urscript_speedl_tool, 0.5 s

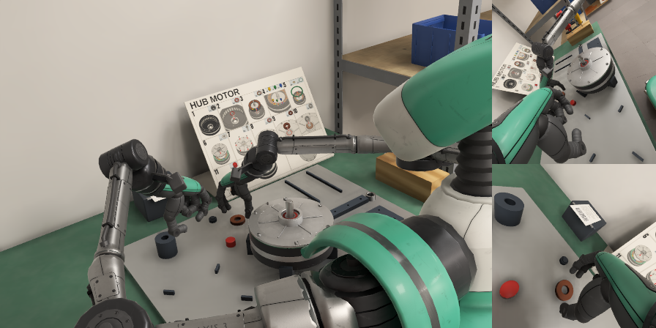R -89 696 1075, 0 100 0, -80 1 59, 54, tips 15 12 125, 24 81 125, 6 81 125, -10 40 66, -21 39 59. L -159 551 802, 1 100 0, -62 0 -79, 16, tips 17 -25 106, 17 -69 108, 6 -44 74, -10 -40 66, -21 -39 60. Base. Camera 742, -4 46 88, 100 9 0

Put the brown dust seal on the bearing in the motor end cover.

speedl(in_tool([0.001, 0.002, 0.035, 0.00, 0.02, 0.02]), a=5) # right
rq_move(111) # right
set_thumb([0.000, 0.000, 0.000]) # right
set_index([0.000, 0.000, 0.000]) # right
set_middle([0.000, 0.000, 0.000]) # right
set_ring([0.000, 0.000, 0.000]) # right
set_little([0.000, 0.000, 0.000]) # right
speedl(in_tool([0.000, 0.000, 0.000, 0.00, 0.00, 0.00]), a=5) # left
rq_move(213) # left
set_thumb([0.000, 0.000, 0.000]) # left
set_index([0.000, 0.000, 0.000]) # left
set_middle([0.000, 0.000, 0.000]) # left
set_ring([0.000, 0.000, 0.000]) # left
set_little([0.000, 0.000, 0.000]) # left
set_base([0.000, 0.000, 0.000])
